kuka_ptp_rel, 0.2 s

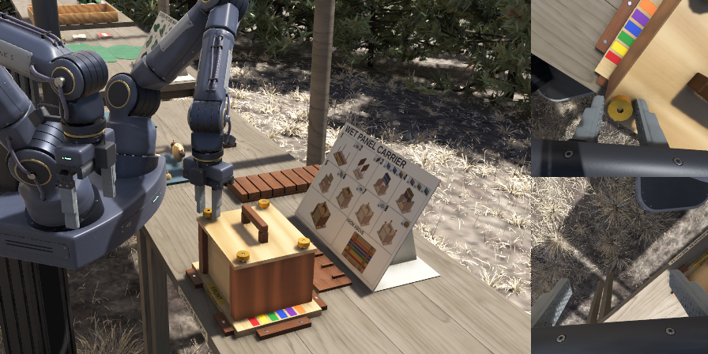R joints -15 -16 -28 115 -28 76 -7, 269 -372 1141, 0 0 -100, 0 100 0, 110. L joints -11 44 29 118 -52 48 -29, 334 9 957, 0 0 -100, 94 -33 0, 34. Torso joints 593. Base. Camera 800 -1221 1629, -24 88 -41, 96 27 2

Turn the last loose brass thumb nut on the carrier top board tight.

R: PTP_REL {A1 0.02, A2 0.04, A3 -0.07, A4 0.12, A5 -0.02, A6 -0.18, A7 0.00}
L: PTP_REL {A1 -3.99, A2 -0.97, A3 -4.74, A4 -0.28, A5 3.51, A6 -1.83, A7 23.04}
SET_torso({t1 0.9})
